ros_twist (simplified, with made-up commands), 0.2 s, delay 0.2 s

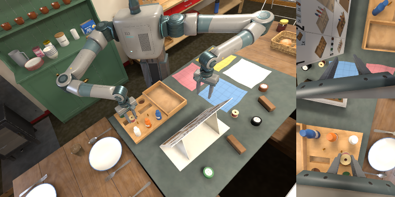R 503 -31 107, 1 0 -100, 75 -66 1, 38. L 332 417 187, 0 -1 -100, -44 -90 1, 62. Base. Camera 1026 367 985, -60 -28 -75, -21 96 -19

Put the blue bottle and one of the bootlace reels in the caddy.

right_twist: {linear: {x: -0.010, y: 0.011, z: -0.057}, angular: {x: 0.00, y: 0.00, z: 0.00}}
right_gripper: {position: 0.035}
left_twist: {linear: {x: 0.009, y: 0.202, z: -0.055}, angular: {x: 0.01, y: 0.00, z: -0.19}}
left_gripper: {position: 0.062}
cmd_vel: {linear: {x: 0.000, y: 0.000}, angular: {z: 0.00}}
